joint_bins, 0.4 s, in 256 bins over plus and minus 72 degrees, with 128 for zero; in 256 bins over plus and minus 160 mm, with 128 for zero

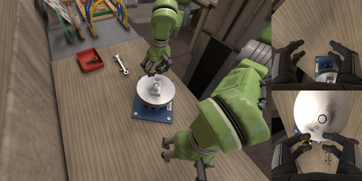R joints -35 -16 28 106 107 163 149, 339 -18 962, 0 1 -100, 99 -12 0, 27, tips 18 -22 130, 18 22 131, -18 22 131, -18 -21 131. L joints 17 -9 51 70 123 144 -112, 473 317 975, 0 0 -100, 78 -62 0, 69, tips 18 42 146, 18 -43 147, -18 -43 146, -18 43 146. Torso joints 835. Base. Camera 635 324 1416, -29 -52 -80, -87 49 0

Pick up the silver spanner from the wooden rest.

146 113 145 122 140 116 58 59 128 128 128 128 128 128 128 128 128 128 128 128 128 128 128 128 128 128 128 141 128 128 128 128 128 128 128 128 128 128 128 128 128 128 128 128
